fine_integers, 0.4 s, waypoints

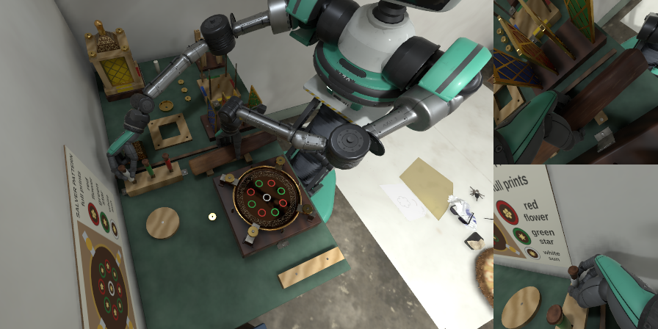R 720 -286 90, 25 65 -72, 93 -37 -1, 0, tips 18 41 123, 22 61 124, 6 41 109, -10 38 59, -21 38 55. L 400 -145 36, 21 51 -84, 33 77 55, 27, tips 16 -29 123, 21 -71 125, 4 -70 124, -13 -73 121, -27 -74 109. Base. Camera 755 188 805, -40 -31 -86, -71 70 8
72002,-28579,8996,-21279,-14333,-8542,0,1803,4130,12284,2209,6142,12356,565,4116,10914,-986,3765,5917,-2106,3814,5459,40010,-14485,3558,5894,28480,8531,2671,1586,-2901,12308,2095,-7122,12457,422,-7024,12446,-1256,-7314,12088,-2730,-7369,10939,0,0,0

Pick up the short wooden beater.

72014,-28569,9014,-21274,-14336,-8564,0,1743,5580,11682,2078,4936,11888,456,4374,11220,-1004,3745,5877,-2106,3835,5561,39934,-14561,3867,5898,28498,8497,3166,1586,-2801,12308,2095,-7322,12457,421,-7402,12378,-1256,-7614,12088,-2731,-7688,10940,2,-17,-4
